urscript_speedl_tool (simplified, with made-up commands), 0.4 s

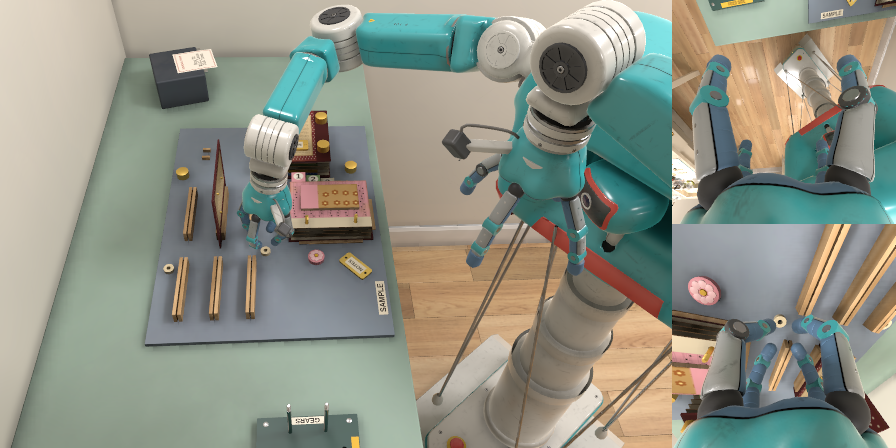R -101 821 691, -11 99 -4, -90 -8 42, 29, tips 0 -21 123, 21 0 123, 0 21 123, -21 0 123. L 215 486 432, 0 100 0, -65 0 76, 126, tips 0 73 123, 73 0 123, 0 -73 123, -73 0 123. Base. Camera 883, 2 75 66, 100 -3 0

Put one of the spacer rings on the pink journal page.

right: speedl(in_tool([0.004, -0.003, -0.019, 0.16, -0.08, -0.70]), a=5)
right: rq_move(196)
right: set_thumb([0.000, 0.000, 0.000])
right: set_index([0.000, 0.000, 0.000])
right: set_middle([0.000, 0.000, 0.000])
right: set_ring([0.000, 0.000, 0.000])
left: speedl(in_tool([0.000, 0.000, 0.000, 0.00, 0.00, 0.00]), a=5)
left: rq_move(0)
left: set_thumb([0.000, 0.000, 0.000])
left: set_index([0.000, 0.000, 0.000])
left: set_middle([0.000, 0.000, 0.000])
left: set_ring([0.000, 0.000, 0.000])
set_base([0.000, 0.000, 0.000])
